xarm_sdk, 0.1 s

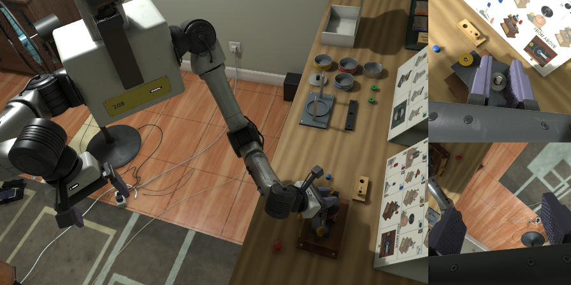R 522 -168 587, 18 19 -96, 4 -98 -18, 94. L 570 369 210, 10 87 -49, 99 -11 0, 21. Camera 981 -41 1202, -60 17 -78, 42 90 -14
right.set_servo_cartesian([521.5, -168.4, 587.0, -169.2, -10.8, 0.2])
right.set_gripper_position(850)
left.set_servo_cartesian([569.7, 368.6, 210.5, 179.5, -60.7, 84.1])
left.set_gripper_position(189)

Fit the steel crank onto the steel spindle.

right.set_servo_cartesian([521.6, -168.3, 587.2, -169.2, -10.8, 0.2])
left.set_servo_cartesian([569.7, 368.6, 209.5, 179.5, -60.6, 84.1])
left.set_gripper_position(1)
